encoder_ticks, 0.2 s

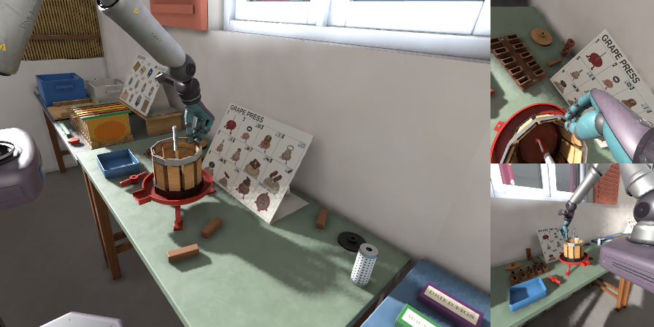R joints 17 38 25 98 -19 28 -4, 561 41 209, -27 -10 -96, 90 32 -29, 0, tips 15 39 124, 23 53 125, 7 54 125, -10 43 56, -22 42 51. Torso joints 741. Base. Camera 160 -727 569, 56 69 -46, 79 -61 5
2246,2484,2335,3159,1835,2372,2001,0,15,39,124,23,53,125,7,54,125,-10,43,56,-22,42,51,741,0,0,2048

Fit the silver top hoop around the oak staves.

2246,2484,2335,3158,1835,2375,2001,1,15,37,124,23,55,125,7,56,125,-10,43,56,-21,41,51,741,0,0,2048
